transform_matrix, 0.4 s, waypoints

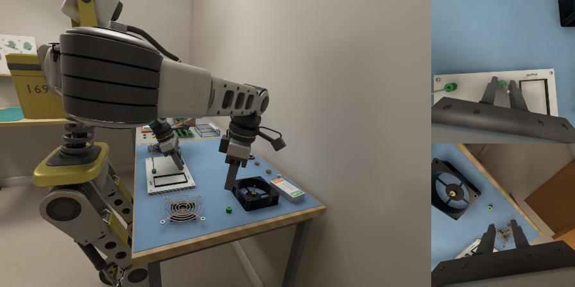R 378 -332 134, -13 7 -99, -48 -88 0, 33. L 302 -23 35, 40 -10 -91, -25 -97 0, 26. Base. Camera 190 -723 399, 32 88 -36, 94 -33 5
right matrix: 0.865 -0.484 -0.132 0.378 -0.479 -0.875 0.069 -0.332 -0.149 0.003 -0.989 0.134; gripper: 0.033
left matrix: 0.884 -0.246 0.398 0.302 -0.225 -0.969 -0.100 -0.023 0.410 -0.001 -0.912 0.035; gripper: 0.026
base: 0.000 0.000 0.000

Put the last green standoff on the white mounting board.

right matrix: 0.865 -0.484 -0.131 0.401 -0.479 -0.875 0.069 -0.296 -0.148 0.003 -0.989 0.060
left matrix: 0.891 -0.237 0.387 0.309 -0.216 -0.971 -0.099 -0.014 0.399 0.005 -0.917 0.137
